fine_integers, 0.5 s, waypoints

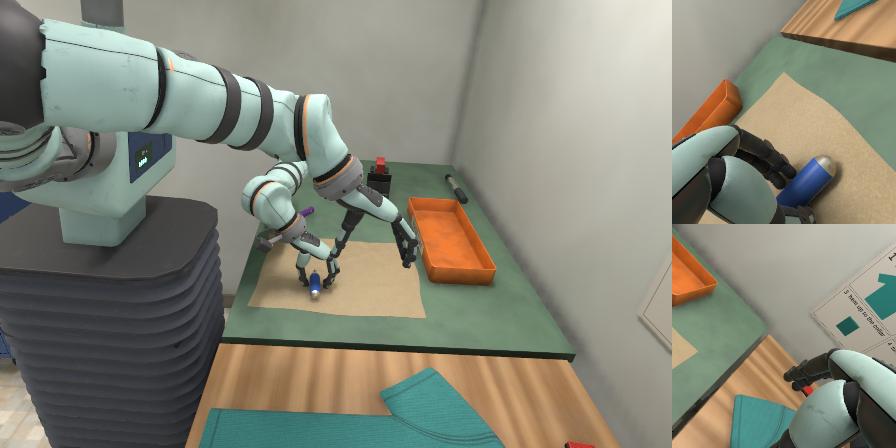R 505 -244 1037, 0 0 -100, 100 0 0, 81, tips 13 -10 103, 18 89 104, 3 90 105. L 420 -52 837, 1 0 -100, -100 -8 -1, 28, tips 13 -19 105, 18 -59 106, 3 -60 106. Base. Camera 455 -740 1357, 0 87 -49, 100 4 6
50514,-24411,103712,-22213,-22185,0,8060,1259,-1032,10330,1784,8896,10429,338,8961,10529,42025,-5196,83652,-23002,21300,-78,2788,1301,-1921,10466,1794,-5927,10575,314,-6010,10574,0,0,0

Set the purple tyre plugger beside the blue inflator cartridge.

50512,-24421,103712,-22224,-22195,1,8060,1258,-1031,10331,1785,8896,10429,337,8961,10529,41822,-4174,86752,-22811,21511,-56,2778,1291,-1938,10465,1786,-5857,10572,317,-6018,10571,10,3,0
